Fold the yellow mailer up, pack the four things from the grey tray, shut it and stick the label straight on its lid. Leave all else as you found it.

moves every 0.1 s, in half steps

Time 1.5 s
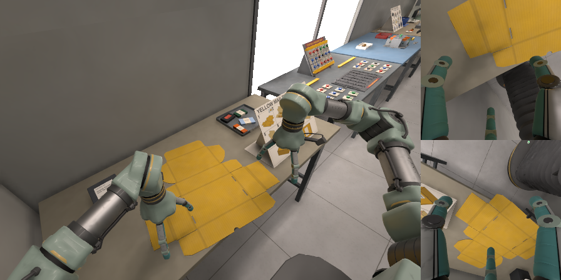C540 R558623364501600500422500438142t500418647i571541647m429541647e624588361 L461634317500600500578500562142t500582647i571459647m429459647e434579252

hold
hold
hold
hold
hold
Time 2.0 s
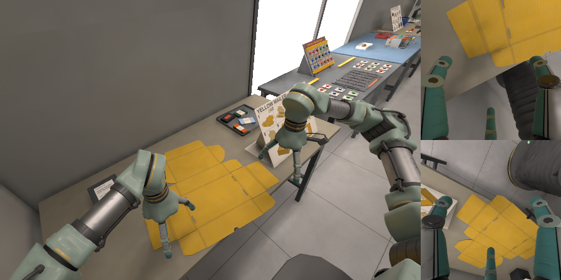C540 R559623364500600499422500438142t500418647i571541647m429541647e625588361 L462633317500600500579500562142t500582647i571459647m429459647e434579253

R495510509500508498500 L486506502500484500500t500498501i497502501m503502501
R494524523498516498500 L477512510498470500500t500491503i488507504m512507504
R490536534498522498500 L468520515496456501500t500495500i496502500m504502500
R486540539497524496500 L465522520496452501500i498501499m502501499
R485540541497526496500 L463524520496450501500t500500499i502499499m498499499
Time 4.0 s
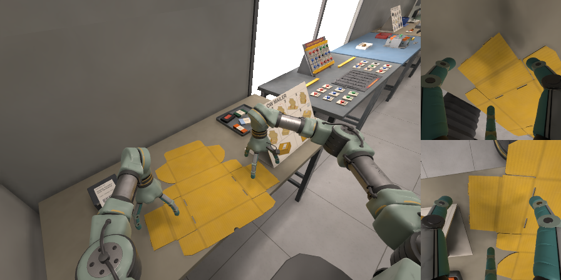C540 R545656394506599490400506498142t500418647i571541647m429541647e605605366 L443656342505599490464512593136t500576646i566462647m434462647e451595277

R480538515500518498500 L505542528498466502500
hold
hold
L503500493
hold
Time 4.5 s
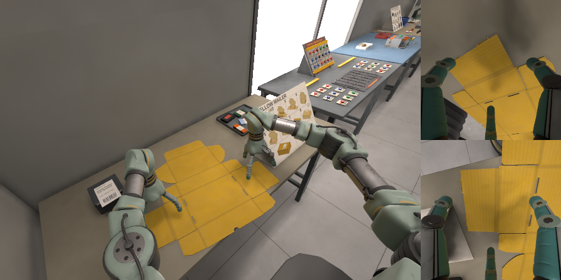C540 R543660396506599489400506504142t500418647i571541647m429541647e601607366 L443660345506599490454512588136t500576646i566462647m434462647e458599282

L503498493500500500500
R500498498
hold
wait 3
R499494496
R501492494
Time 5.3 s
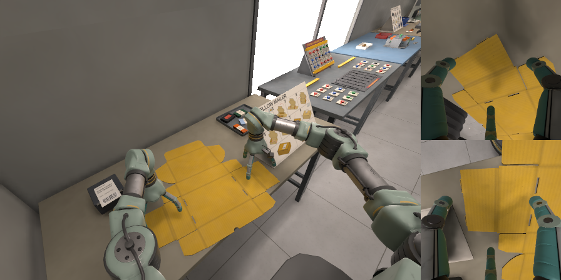C540 R543660396506599489400506504142t500418647i571541647m429541647e601608366 L443660345506599489454512588136t500576646i566462647m434462647e458599283

hold
hold
hold
hold
R497522496500498500500 L502524489
R495544495 L504546487500498500500
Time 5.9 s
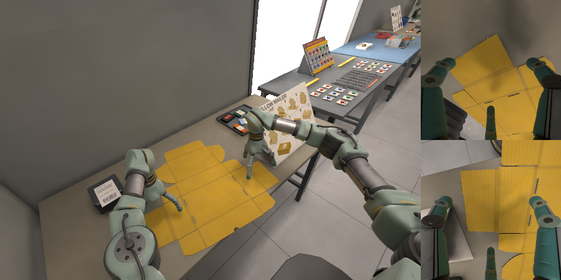C540 R543660395506599489400506504142t500418647i571541647m429541647e601608366 L443661345505599489454512588136t500576646i566462647m434462647e458599282

R495558493 L506558487
R496550488 L510550488
R496530478 L520532485
R496514464 L529514477500498500500
R488502453500498500500 L528506461500488500500
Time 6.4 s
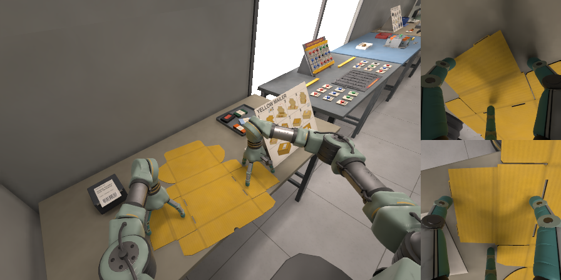C540 R543669393506599489400506503142t500418647i571541647m429541646e602613366 L446670344505599490453511587138t500578646i566462647m434462647e454604279

R481500448500496500500 L519504446500476498500t500497501e443516451
R473498446500492500500 L509502436500468498500e438522443
R468498444500492500500m502500501 L503502433498462498500t500495502e443522439
R468498444500492500500 L501502431498462498500e447516440
R471498446498492500500m503501501 L501502433498460498500t500495502e455518447
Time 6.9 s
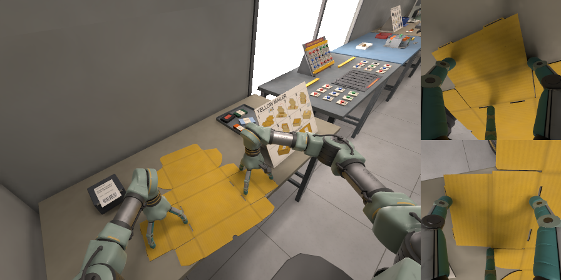C540 R538669383506599490400506499142t500418647i571541647m427541646e601615365 L448670333507599492437510577137t500578646i566462647m434462647e441607267

R473498446498492500500m504501501 L501502433497460496500t500495502
R470498444498492500500 L501502435495460497500
R468498444500492500500m504501501 L499502435495460497500t500495501
R468498444500492500500m504501501 L498502438495460497500t500495501
R471498446500492498500 L496504438497460496500
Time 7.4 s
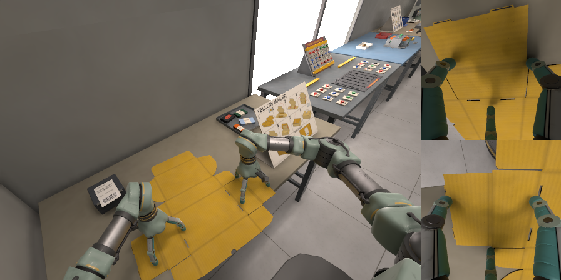C540 R532669372506599491400506494142t500418647i571541647m429541646e598617365 L448670322508599494419510558136t500576647i566462647m434462647e433610255

R471498446498492498500 L494504438497460496500
R471498446498492500500 L494504438497458496500
R470498444498492500500 L492504440497458496500
R470498444498492500500 L492504440497460496500
R471498446500492500500 L490504441497460496500
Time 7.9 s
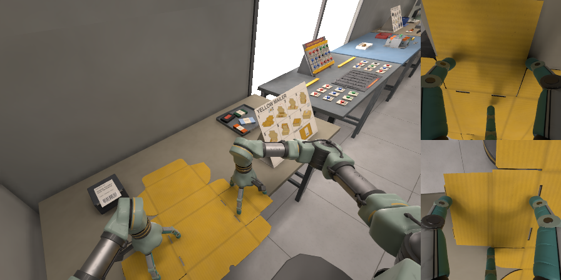C540 R526669362507599490401506489142t500418647i571541647m429541647e592618365 L447670311510599498406510534135t500575647i566462647m434462647e427613243

R471498446500492500500 L490504441497460496500
R471498448500492500500 L489504445497462496500t500497500
R480498463 L491504459497472496500t500498500
R487496480 L496500474i499501500m502501500
R489480506m503501501 L503488493497492496500t500499500m501500500
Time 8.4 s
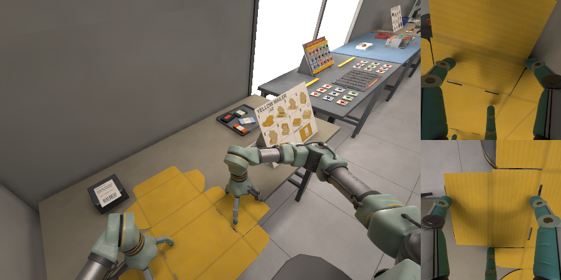C540 R522669354507599491401506485142t500418647i571541647m430541647e587619364 L445670302510599500401510513135t500575646i566462647m434462647e424615234

R483462529t500503500i498499500m504499500 L513472508498494498500t500497500i497501500m502501500
R463446557t500506502i492495503m507495503 L547466525499494504500t500495502i494504502m506504502
R444440574t500515504i481489506m517488505 L583466535500492510500t500488502i485509503m515509503
R431440585498498502500t500502499i499499499m500499499 L614476542498490514500t500478502i471517502m529517502
R427444583499498504500t500502500i497498500m503498500 L625484542498486514500t500500498i500500498m500500498
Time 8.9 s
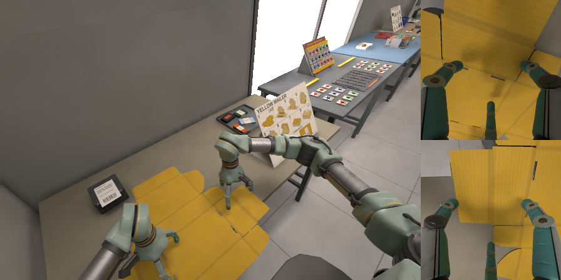C540 R513661364508599490401506485121t500429649i559534651m442534651e579611364 L455665307507600499401507508103t500562649i551471649m449471649e427613242

R431448572498496511500t500512501i484491501m515491501 L626496540500478512500t500506498i507496497m493496497
R438454555497496519500t500500499i502501499m497501499 L623508532502470510500t500508498i512493497m488493497
R451462535496494527500t500511501i487493501m513492501 L606526525501468506500
R461470519494492536500t500491497i512507496m488507496 L584538518503470504500t500497500
R469476507491490542500 L554544509t500497500i498501500m502501500
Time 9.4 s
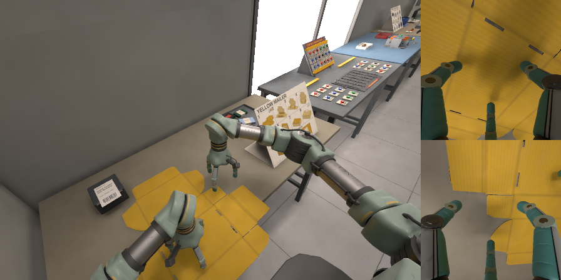C540 R501652375495599487402493481109t500434649i553531650m447530650e571605363 L477668314500600499401500490114t500565647i556468646m444468646e436617258

R474480500489488544500 L529540503
R477480498490488546500t500497499 L510528500500496500500
R479482497490488546500e533558501
R482484499490488546500
R484486501490488546500 Lt500498500i497499501
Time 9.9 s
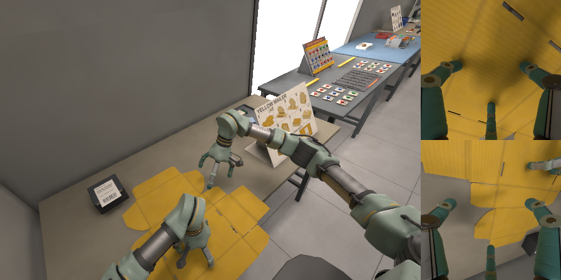C540 R495649375467592478411462475133t500425646i564537647m436537647e578615364 L481671315500600501401500485111t500564646i557469646m445470646e438620260

R484486501490488546500 Li496499501
R486488502490488546500 L499518496m501498501
R488490504488490547500 Lt500497501i495499501
R488492504488488547500
R490492504488488547500 Li494499501
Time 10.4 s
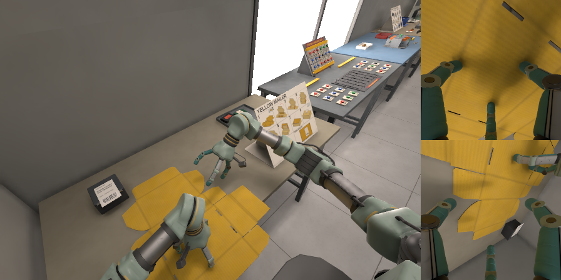C540 R492646375442575467430434473133t500425646i564537647m436537647e584626363 L481671315500600501401500485111t500564646i557469646m446469646e438620260

R490494504490488546500 Lm500498502
R491496506490488546500 Lt500497501
R491500506490488546500 Li493499502
R493502507488490547500 Lt500496500
R493504507488490547500 Li492499501m500497501
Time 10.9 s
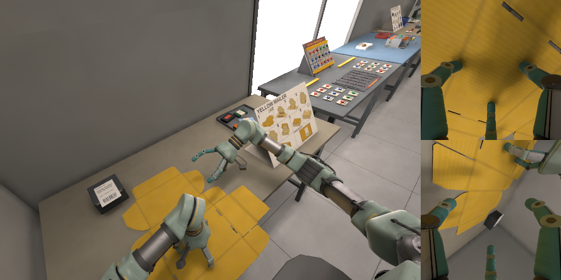C540 R489645376425550457457414474133t500425646i564537647m436537647e586636359 L481671315500600501401500485111t500563647i556469647m446469647e438620259

R495506507488490547500 Lt500497500i494499501m501498501
R495506507489490544500 Lt500495501i492503501m506502501
R497504505493492532500 Lt500492501i488506501m511505501
hold
Li489505501m509505501
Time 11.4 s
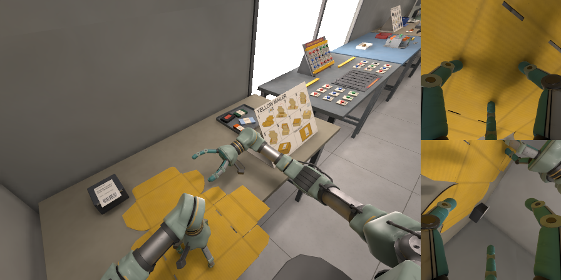C540 R488645377418527449482404478133t500425646i564537647m436537647e584642356 L481671315500600501401500485110t500562647i557470647m446470647e438620260

Lt500494501i490503501m508503501
Lt500496500i491502501m506502501
Lt500497500i493501501m505501501
Lt500498500i494501501m503500501
Lt500499500i495500500
R498500498 Lm502500500
Lt500500501i496499500m501499500
hold
Li497499501
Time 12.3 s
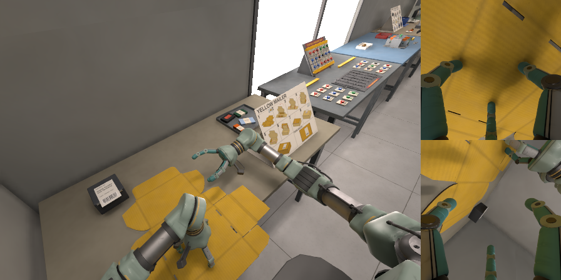C540 R488646377418526449483404479133t500425646i564537647m436537647e583642356 L481671315499600501401500485109t500562647i557470646m446470646e438620260

Lt500501500
Lm500499501
hold
L499516494503500504500
R502500498 L501514494510500511500
L503512491519500517500e495498493
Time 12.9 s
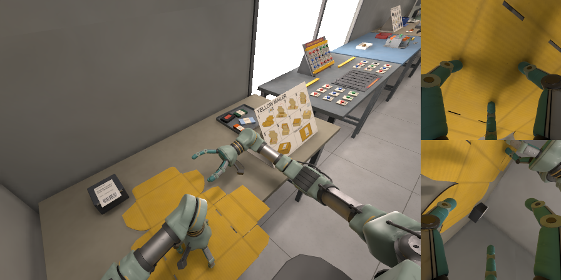C540 R488646377418526449483404479133t500425646i564537647m436537647e583643356 L481671315498600504401498485110t500562647i557470646m446470646e438620260

R504500497 L503510491524500522500e493484495
R504500497 L503508491526500524500e491476495
R504500497 L503508491529500526500e494472499
R492500489497502505500 L501510492524500522500e496476501
R471500472493506509500 Le498484502
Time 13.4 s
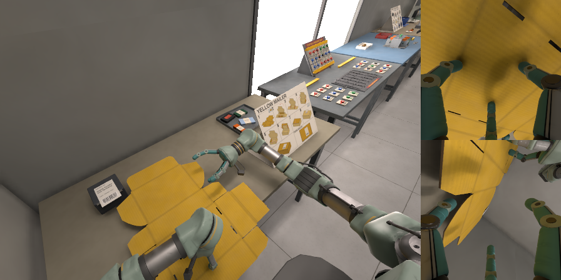C540 R488646376418525449484404479133t500425646i564537647m436537647e584643356 L482669314484597520402487484110t500563647i557470646m446470646e436615259

R450502454490508516500
R438504443489510520500
R445500450489510518500 L496516501498500500500
R464500467 L494518501489500494500e502504502
L492522503482498487500e502504502
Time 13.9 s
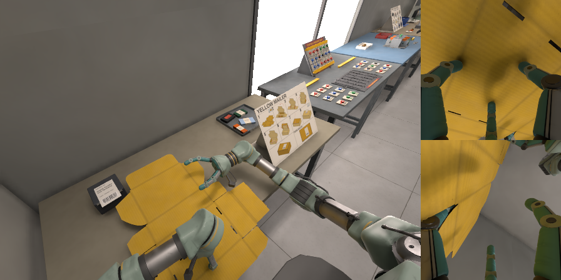C540 R478647368413513453493401486134t500424646i564537647m436537647e580653349 L482669314485597519402488484110t500563647i557470646m445471646e436613259

L492522503477498484500e505510503
R504492487503498508500t500502501 L492524503474500480500
R518482477513496518500 L492524503472500480500
R531474464521492529500t500505502 L494524503475500482500
R537470457528490534500t500507502 L496522501
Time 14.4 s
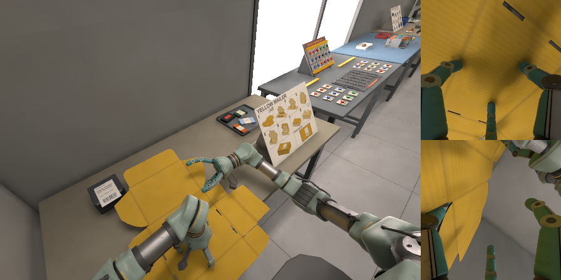C540 R481645365413508452502402479136t500421645i564537647m436537647e583656348 L481671315498600503401499485110t500563647i557470646m446470646e436613260

R539468453532488533500t500508503e523528482
R538470451536486531500t500509503
R538474449537484528500t500509503
R538478449539482528500t500509502
R540482449539482528500t500509502
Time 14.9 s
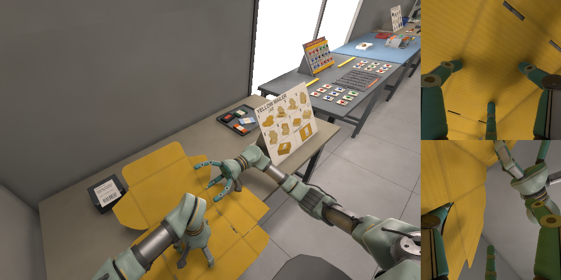C540 R489641356416504445524413458134t500424646i564537647m436537647e589661345 L481671315500600501401500485110t500563647i557470646m446470646e436614260

R542486448537482528500t500509502
R544490448538482530500
R544496448538482530500
R544502450538484530500
R545510452536484531500
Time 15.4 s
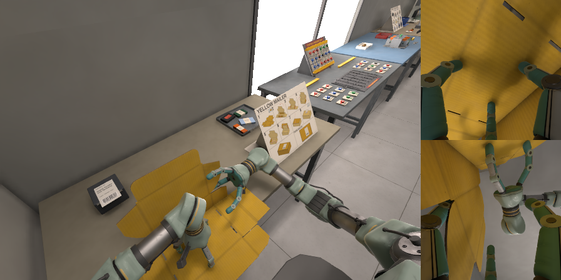C540 R498640346422502437545433441132t500427647i564537647m436537647e595663343 L481671315500600501401500485110t500563647i557470646m446470646e437614260

R536510460529488526500
R524508474519492517500t500505501
R511504494502500502500t500504501
R501504516486508488500
R496506535474514476500
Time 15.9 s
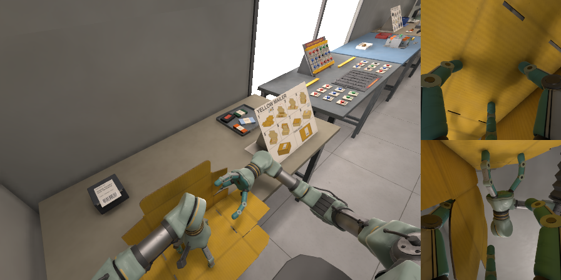C540 R502642344423502436551440438130t500429648i564537647m436537647e599665342 L481671315500600501401500485110t500563647i557470646m446470646e437614260

R494508548466518469500t500502500e498498502
R492510552464520467500t500500499
R491512554462522468500t500499499
R491514556462522466500t500498500
R491516558462522466500t500498500
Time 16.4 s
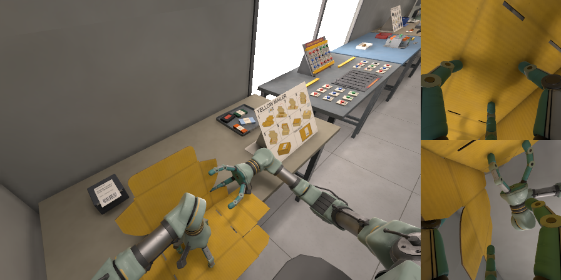C540 R500644353417504444531420449131t500428647i564537647m436537647e599664342 L481671315500600501401500485110t500563647i557470646m446470646e437614260

R490518561462522466500
R490520561462520468500
R496510547467520471500t500499500
R506492525474516476500
R512470488481512483500
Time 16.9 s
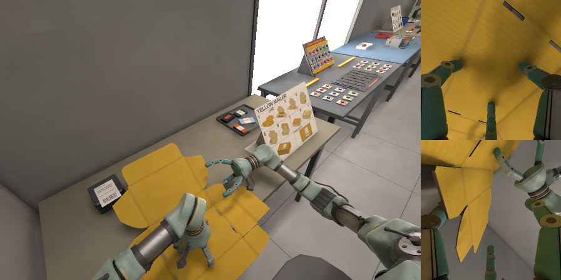C540 R499646364411511455505405469133t500425647i564537647m436537647e600661345 L481671315500600501401500485110t500563647i557470646m446470646e437614260

R510450452
R493446424t500501500
R470454416e481518485
R448472421t500502500
R437488438t500503500
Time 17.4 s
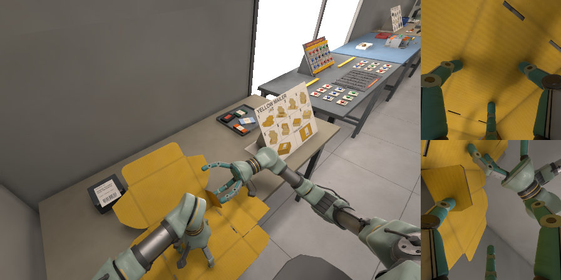C540 R495638351411512456501404471134t500424646i564537647m436537647e601663343 L481671315500600501401500485110t500563647i557470646m446470646e437614260

R444498457t500503500
R463502476t500503500
R494504503
R530506532
R556508556
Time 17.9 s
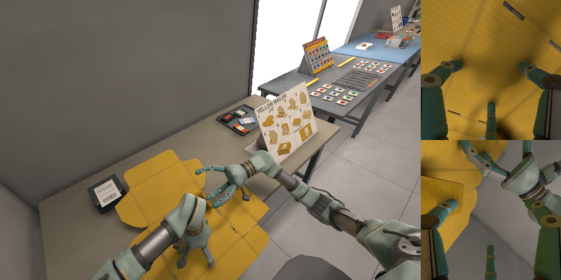C540 R492639349411512456501404472131t500428646i564537647m436537647e596665342 L481671315500600501401500485110t500563647i557470646m446470646e437614260

R570510567t500499501
R563506560t500498501
R541504540t500498500
hold
hold
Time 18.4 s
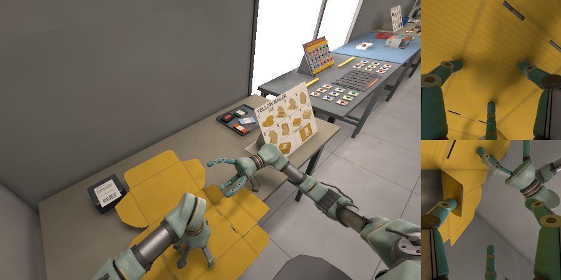C540 R501641359411512456501404472133t500425647i564537647m436537647e604661344 L481671315500600501401500485110t500563647i557470646m446470646e437614260

hold
hold
R542496483 L498494498
R582496466e573514474 L499474506t500499500i496500501m502500501
R615498450498500498500e605518458 L502466534t500494500i490503501m508503501
R626500442494500499500 L509464567t500491501i488506501m511506501
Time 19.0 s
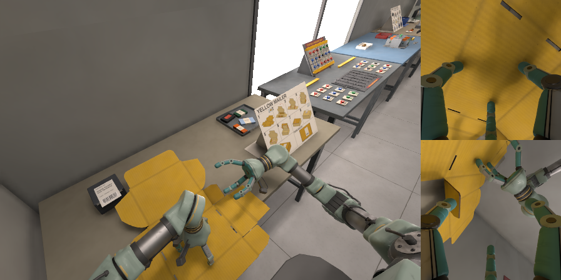C540 R511641355411512457501404472133t500425646i564537647m436537647e613663341 L481669317500600500401500485105t500561647i553470647m448470647e437612261

R623508437488500498500 L512478595500502500500t500491500i488506500m511506500
R617516434479500497500 L512492608t500502500i503498500m496498500
R610524431473500496500 L509514588i506496499m493496499
R604528430471502497500e594518407 L505532556
R578524444477502498500 L502532524
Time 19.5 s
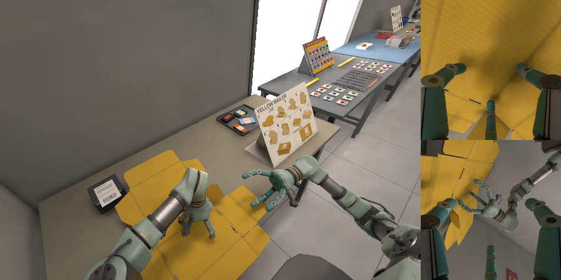C540 R534644343410508456499401485133t500425646i564537647m436537647e636666326 L483668334500600499401500486101t500559647i550471647m449471647e447610273

R545514464486500498500
L498506500
hold
hold
hold
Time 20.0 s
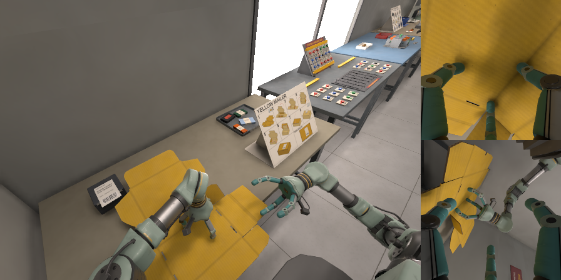C540 R540646339410505456498400492133t500425646i564537647m436537647e641668320 L483671335500600500401500486103t500559647i552470646m449470646e448611274

L500498498500500500500i500500501m498500501
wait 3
Lt500501499
Lm497499500
R498496502502500500500 L500500498
R502498502 L502504498500500502500
R524512484496500499500 L502514498t500499501
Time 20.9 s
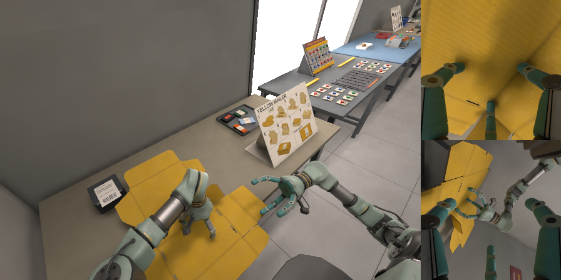C540 R540646340410506456498400491133t500425646i564537647m436537647e641667320 L483670336501600500401501486103t500560646i552470647m449471647e448611274

R546534462488502498500 L502522498
R553562440486502498500 L502524498i499500500
R539582433 Lm496498500
R502578425 Li499499500
R464562419e487536437 Lt500499500m496497500
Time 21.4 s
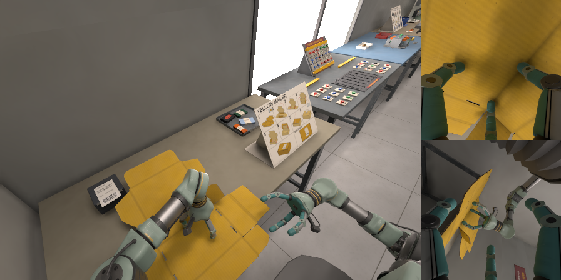C540 R547659328410503457497400498133t500425646i564537647m436537647e649670306 L483671336500600501401500486103t500560647i553471646m449471647e449611274

R430538410e465544451 Li498498501
R412518409e449548464 Lm495497500
R411498414e445544477
R419476426e448536491
R442444455e456520515
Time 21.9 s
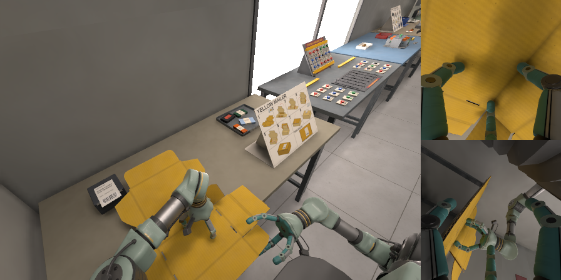C540 R531661311410504456497400498133t500425646i564537647m436537647e640678299 L483671336500600501401500486103t500560646i553471646m449471646e449611274

R463416484e461506543 Lm494497500
R472400513 Li497498502
R467398534
R454412554t500505502 Lm494496500
R443430570500500502500t500507503 Lt500499501
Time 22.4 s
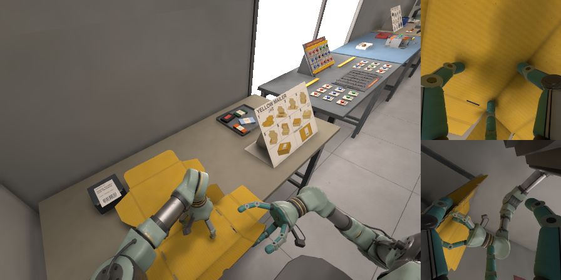C540 R524643315410505456496400499136t500420645i564537647m436537647e631678311 L483671336501600500401501486103t500560646i552471646m449471646e449611274

R438458579t500509503
R438480579 Li497497501
R443502572t500509502 Lm494496499
R452514563t500509502 Lm494496500
R467516544 Lt500499500i496497501
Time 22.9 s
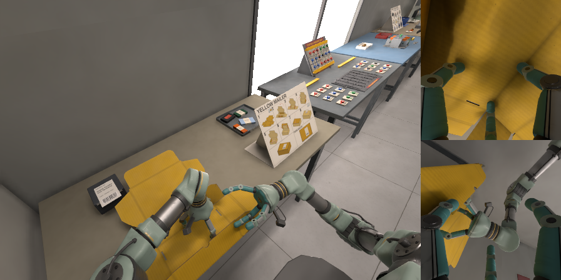C540 R513641328411504456496400499130t500430648i564537647m436537647e619675324 L483670336500600500401500486104t500560647i552470647m448470646e449611275

R488512524
R529518503504500499500t500499500 Lt500499500
R571530488504498497500t500497499e569498464 Lm494497500
R604542479505496495500t500494499e601492449
R614542477505496493500t500492498e608486445
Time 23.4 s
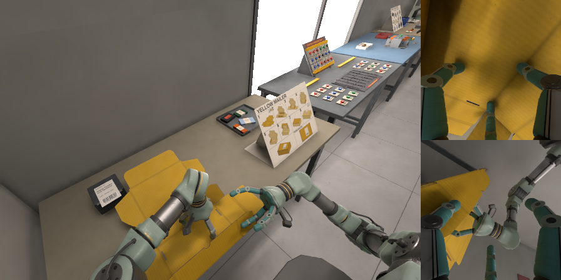C540 R523647328411506455495400498129t500431648i564537647m436537647e625675321 L483671336501600500401501486103t500559647i552470646m448470646e449611274

R592528491t500492498
R554508509503496495500t500494498
R503482528t500498500 Lm495497500
R458464538 Li497497501
R424458529t500501501
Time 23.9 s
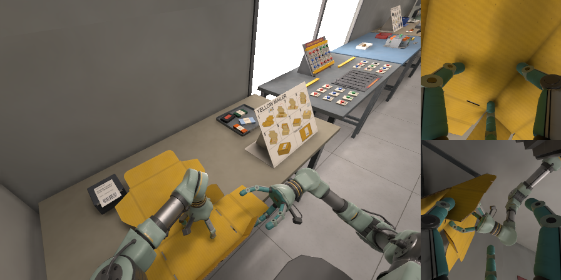C540 R528646331412509453492400496135t500422646i564537647m436537647e633672321 L483671336501600500401501486103t500559647i552470646m448470646e449611274

R407460512t500503501
R408472485 Lt500501500
R417482467t500505501
R434494454 Lm495498500
R447500450
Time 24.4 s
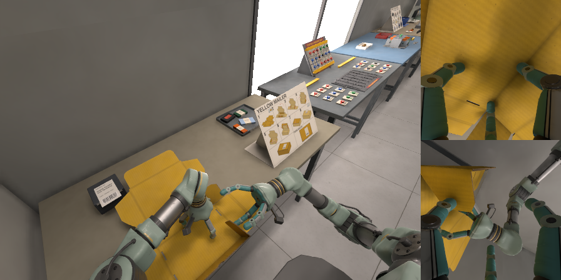C540 R512642327412509453492400495133t500426647i564537647m436537647e618673328 L483671336501600500401501486103t500559647i552470646m448470646e449611274

R465502461t500503500
R487502480
R526504512e519502491
R563506536
R590508554t500499500
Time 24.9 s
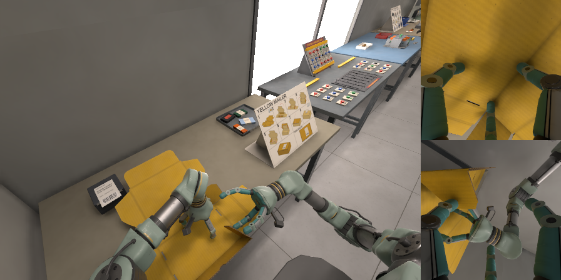C540 R514643327412509453492400495131t500428647i564537647m436537647e618674327 L483671336501600500401501486103t500559647i552470646m448470646e449611274

R595506557t500498500 Lm496498501
R570502543t500498500
R540500524t500498500 Li497496502
Li497496501
hold
